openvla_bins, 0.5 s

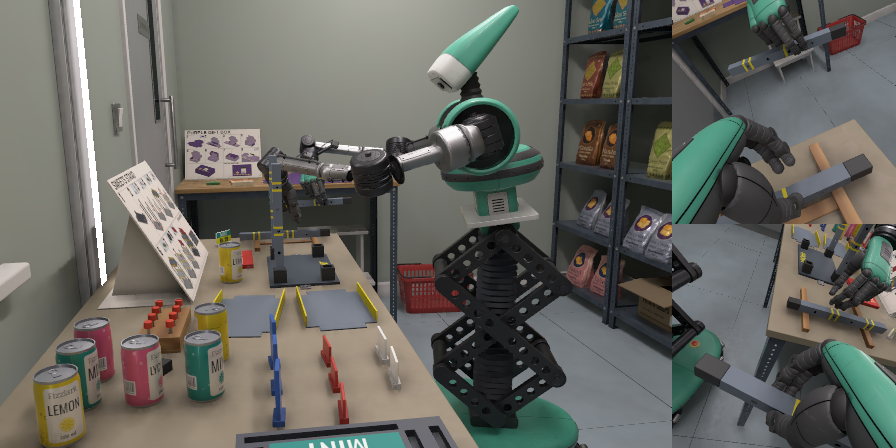R -41 -81 2043, 32 94 15, -12 20 -97, 15, tips 16 32 124, 24 62 125, 7 62 125, -10 43 56, -22 42 51. L -117 -20 1774, 32 91 24, 15 20 -97, 28, tips 15 -26 124, 24 -68 125, 6 -68 125, -10 -40 66, -21 -39 59. Base. Camera 1229, -2 -98 -20

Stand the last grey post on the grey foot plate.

128 128 128 128 128 128 0 128 128 128 128 128 128 128 128 128 128 128 128 128 128 128 128 157 133 128 128 128 50 128 125 128 128 131 128 128 132 128 128 128 128 128 128 128 128 128 128
